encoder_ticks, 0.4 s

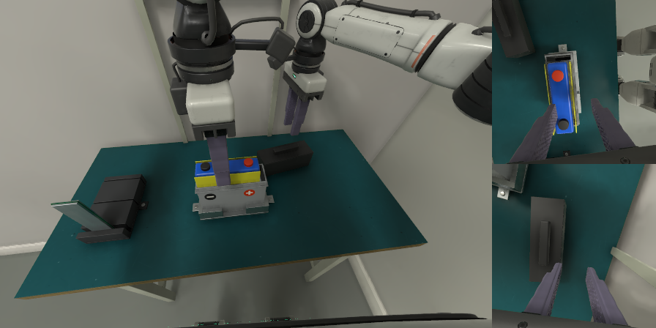R joints 100 21 -97 59 99 -92 -64, 593 -163 104, 0 0 -100, 98 20 0, 41. L joints 135 16 -113 103 -49 75 -10, 373 31 187, 0 0 -100, -99 -13 0, 57. Torso joints 348. Base. Camera 148 -4 444, 66 -3 -75, -5 -100 0
3180,2282,950,2715,3178,1004,1321,41,3581,2226,758,3219,1495,2903,1933,57,348,0,0,2048

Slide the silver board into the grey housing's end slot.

3179,2282,949,2714,3177,1005,1321,41,3691,2379,664,3332,1519,2911,2146,67,349,0,0,2048
